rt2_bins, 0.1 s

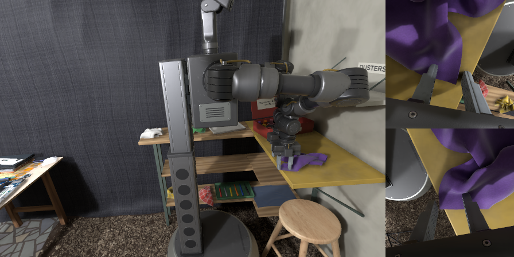R 362 -86 14, 0 0 -100, 99 -11 0, 37. L 380 39 14, 0 1 -100, -100 -9 0, 37. Base. Camera -5 -902 548, -5 93 -36, 100 2 -8

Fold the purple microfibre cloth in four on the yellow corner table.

0 130 128 128 128 128 128 175 128 128 128 128 128 128 170 128 128 128
